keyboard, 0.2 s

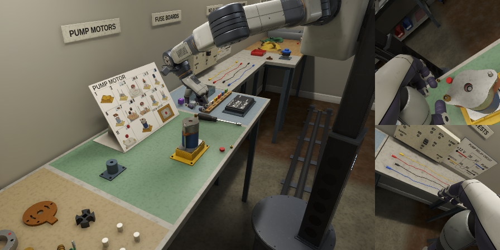R 712 111 1578, 0 100 0, -73 0 69, 96, tips 15 -12 123, 21 106 124, 4 106 125, -13 107 122, -28 104 102. L 37 433 917, 0 100 0, -88 0 47, 11, tips 18 -28 107, 17 -66 108, 7 -43 74, -10 -40 66, -22 -39 59. Camera 608, 0 48 88, 100 0 0

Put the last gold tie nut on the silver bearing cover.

L> d4 r2 q2
